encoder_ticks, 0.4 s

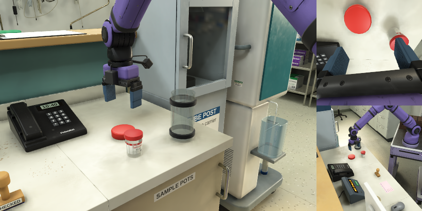R joints 52 43 0 87 1 50 -112, 652 -619 1034, -1 1 -100, -86 51 1, 94. Camera 476 94 1287, 9 -93 -35, -100 -10 -1
2641,2542,2043,3037,2054,2622,775,94

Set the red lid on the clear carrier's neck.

2668,2631,2071,2962,2024,2600,681,94
